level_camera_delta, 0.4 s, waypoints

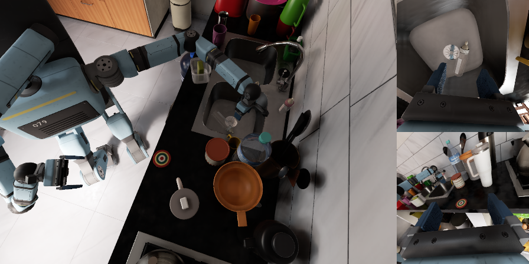R -437 742 144, 100 7 4, 2 22 -98, 94. L 243 910 487, -5 100 -8, -73 -9 -68, 64. Camera 1871, 1 92 38, 100 -1 0

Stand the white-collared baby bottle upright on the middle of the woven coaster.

R500500500 L479613487518512528500
